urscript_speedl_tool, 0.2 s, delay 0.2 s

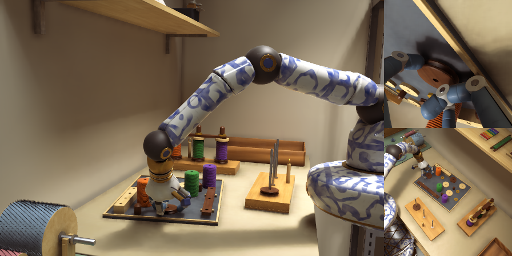R -67 395 1052, 4 86 51, -96 17 -21, 49, tips 0 -41 140, -18 -10 99, -29 20 147. Base. Camera 1189, 0 14 99, 100 -2 0

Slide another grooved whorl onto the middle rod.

speedl(in_tool([-0.110, -0.149, -0.097, 0.03, 0.06, 0.15]), a=5)
rq_move(194)
set_thumb([0.000, 0.000, 0.000])
set_index([0.000, 0.000, 0.000])
set_middle([0.000, 0.000, 0.000])
set_base([0.000, 0.000, 0.00])
